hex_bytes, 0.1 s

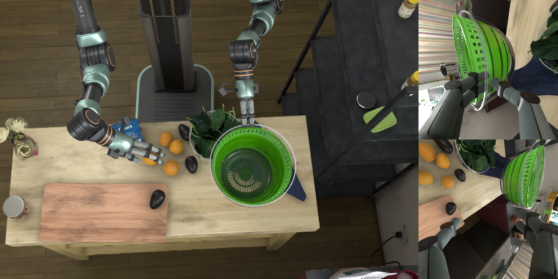R -189 1413 442, 65 74 -18, 72 -68 -15, 99, tips 0 -59 146, 12 57 147, -12 58 147. L 122 1450 563, 8 52 -85, -3 85 52, 2, tips 0 13 143, 12 -7 146, -12 -7 146. Camera 2655, 0 94 33, 100 0 0

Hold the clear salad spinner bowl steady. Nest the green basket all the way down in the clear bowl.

7F67957918017BA84135B80080080080080080080080080074487985B8017DE7F5FFF800800800800800800800800800
